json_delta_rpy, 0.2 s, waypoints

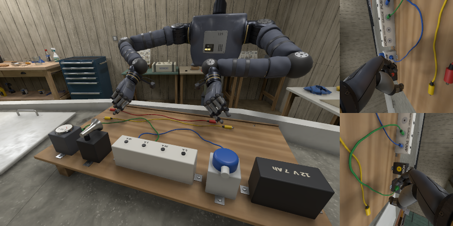R 611 -335 88, 38 -62 -69, 80 59 -9, 25, tips 15 19 125, 15 74 126, 6 44 74, -10 40 66, -22 39 60. L 535 108 87, 22 69 -69, -92 39 9, 25, tips 15 -19 125, 15 -75 125, 7 -43 74, -10 -40 66, -21 -39 60. Camera 1082 104 374, -82 -33 -46, -36 93 -2

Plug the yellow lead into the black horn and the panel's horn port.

{"right": {"position": {"x": -28.7, "y": -57.0, "z": -13.8}, "rotation": {"roll": 5.6, "pitch": -2.7, "yaw": -19.1}, "thumb": {"thumb_x": 0.1, "thumb_y": 0.0, "thumb_z": 0.0}, "index": {"index_x": -0.1, "index_y": 0.7, "index_z": 0.0}, "middle": {"middle_x": -0.8, "middle_y": -0.2, "middle_z": -0.5}, "ring": {"ring_x": -0.1, "ring_y": -0.1, "ring_z": -0.1}, "little": {"little_x": 0.2, "little_y": -0.1, "little_z": 0.1}}, "left": {"position": {"x": -47.8, "y": 0.0, "z": -13.2}, "rotation": {"roll": -4.8, "pitch": -3.6, "yaw": 22.8}, "thumb": {"thumb_x": -0.1, "thumb_y": -0.1, "thumb_z": 0.0}, "middle": {"middle_x": 0.0, "middle_y": -0.2, "middle_z": -0.6}, "ring": {"ring_x": -0.1, "ring_y": 0.0, "ring_z": 0.0}, "little": {"little_x": 0.2, "little_y": 0.1, "little_z": 0.1}}}
